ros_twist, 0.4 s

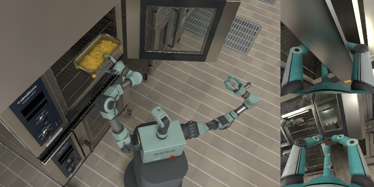R 361 -614 1157, 71 63 32, 63 -36 -69, 30, tips 0 -23 147, 19 12 147, -20 11 147. L 516 266 1430, 70 70 11, -8 -7 99, 58, tips 0 37 146, 24 -28 146, -25 -28 146. Camera -584 309 2709, 52 -14 -84, -22 -97 2

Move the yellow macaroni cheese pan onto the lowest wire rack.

right_twist: {linear: {x: -0.001, y: -0.001, z: -0.106}, angular: {x: 0.00, y: 0.00, z: 0.00}}
right_gripper: {position: 0.030}
right_thumb: {thumb_x: 0.000, thumb_y: 0.000, thumb_z: 0.000}
right_index: {index_x: 0.000, index_y: 0.000, index_z: 0.000}
right_middle: {middle_x: 0.000, middle_y: 0.000, middle_z: 0.000}
left_twist: {linear: {x: 0.000, y: 0.001, z: -0.106}, angular: {x: 0.00, y: 0.00, z: 0.00}}
left_gripper: {position: 0.044}
left_thumb: {thumb_x: 0.000, thumb_y: 0.000, thumb_z: 0.000}
left_index: {index_x: 0.002, index_y: -0.002, index_z: 0.000}
left_middle: {middle_x: -0.003, middle_y: -0.002, middle_z: 0.000}
